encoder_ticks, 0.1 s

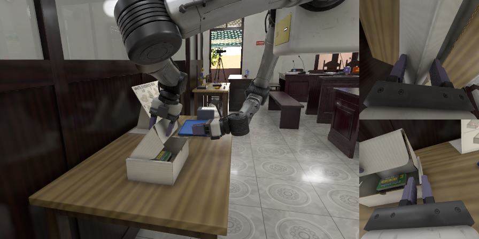R joints 9 30 -75 109 -65 -76 99, 367 -100 899, 98 -5 -18, -6 -100 -5, 14. L joints 73 24 -109 106 48 -71 5, 465 59 946, 31 0 -95, -95 0 -31, 53. Torso joints 482. Base. Camera 225 759 1172, 23 -94 -26, -97 -23 -3
2156,2392,1191,3283,1311,1183,3176,14,2883,2322,812,3255,2598,1236,2103,53,482,0,0,2048

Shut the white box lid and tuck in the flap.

2141,2496,1199,3351,1314,1197,3205,14,2869,2320,799,3269,2539,1228,2139,52,482,0,0,2048
